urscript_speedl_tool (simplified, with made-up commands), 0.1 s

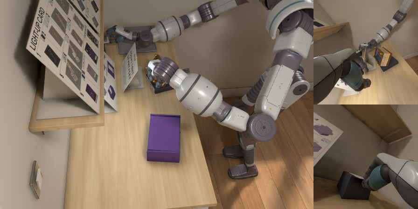R -311 1185 1769, -86 52 1, -50 -84 21, 0, tips 21 48 153, 24 73 155, 8 54 93. L 5 1025 1182, -7 98 19, 36 21 -91, 26, tips 21 -35 153, 30 -81 155, 6 -81 154. Base. Camera 2063, 1 71 71, 100 -1 0

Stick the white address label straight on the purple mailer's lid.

right: speedl(in_tool([0.000, 0.000, 0.000, 0.00, 0.00, 0.00]), a=5)
right: rq_move(255)
right: set_thumb([0.001, 0.030, -0.014])
right: set_index([0.001, -0.040, -0.010])
right: set_middle([0.000, -0.005, -0.026])
left: speedl(in_tool([0.000, 0.000, 0.000, 0.00, 0.00, 0.00]), a=5)
left: rq_move(200)
left: set_thumb([0.000, 0.000, 0.000])
left: set_index([0.000, 0.000, 0.000])
left: set_middle([0.000, 0.000, 0.000])
set_base([0.000, 0.000, 0.00])
